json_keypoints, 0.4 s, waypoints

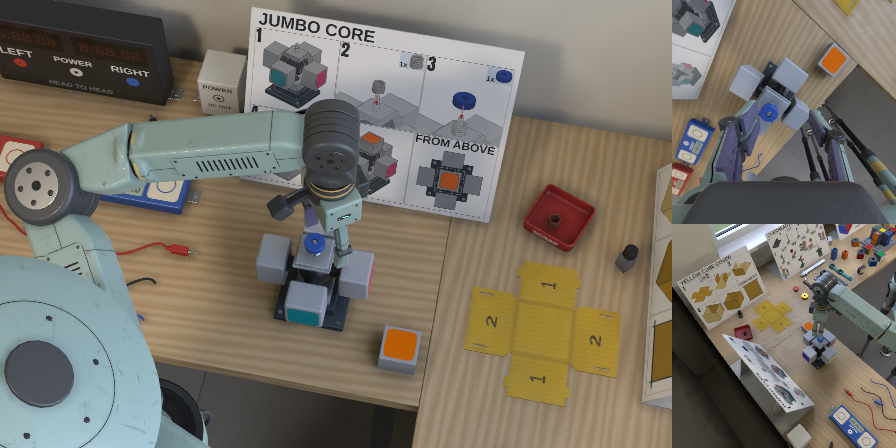R 617 0 965, 0 0 -100, -56 -83 0, 64. Base. Camera 6 -380 2278, 42 25 -87, 54 -84 1
{"arm": {"points": [616.6, -0.1, 1084.8, 640.0, 34.7, 964.8, 593.0, -35.1, 964.8]}, "base": [0.0, 0.0, 0.000]}

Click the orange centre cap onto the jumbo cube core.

{"arm": {"points": [606.6, -88.4, 1061.6, 617.9, -38.3, 941.3, 595.7, -139.8, 941.8]}, "base": [-0.1, 0.0, 0.000]}
